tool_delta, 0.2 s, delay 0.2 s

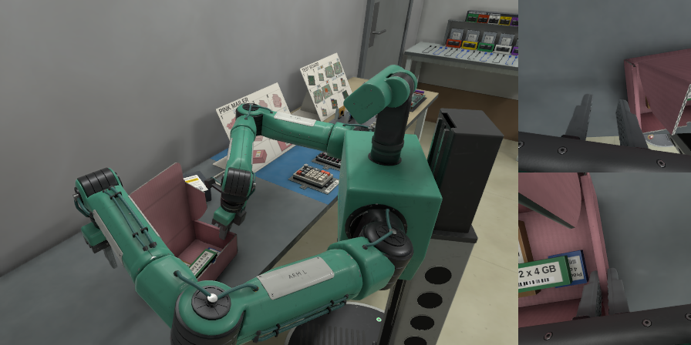R -108 746 877, -23 97 13, 47 -1 89, 8. L -329 631 655, 0 100 8, 73 -5 68, 30. Base. Camera 812, 0 52 86, 100 0 0

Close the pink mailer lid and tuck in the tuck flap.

R497500510500500500497 L509492484505492522500 B500500500
